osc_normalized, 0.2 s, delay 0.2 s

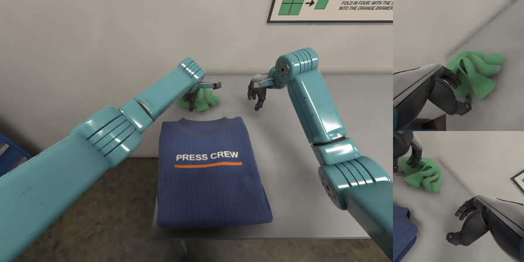R 659 -211 905, 1 0 -100, 100 9 1, 46, tips 15 17 124, 21 78 125, 4 78 125. L 712 30 853, 1 1 -100, -97 -24 -1, 50, tips 15 -14 124, 21 -80 125, 4 -80 125. Base. Head 0 49. Camera 172 0 1296, 66 0 -75, 0 -100 0

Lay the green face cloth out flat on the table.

[0.000, 0.000, 0.000, 0.000, 0.000, 0.000, 0.05, 0.000, 0.000, 0.000, 0.000, 0.000, 0.000, 0.000, 0.000, 0.000, 0.016, 0.006, 0.028, 0.001, -0.007, 0.018, -0.04, 0.000, 0.000, 0.000, 0.000, 0.000, 0.000, 0.000, 0.000, 0.000, 0.000, 0.000, 0.000, 0.000, 0.000]
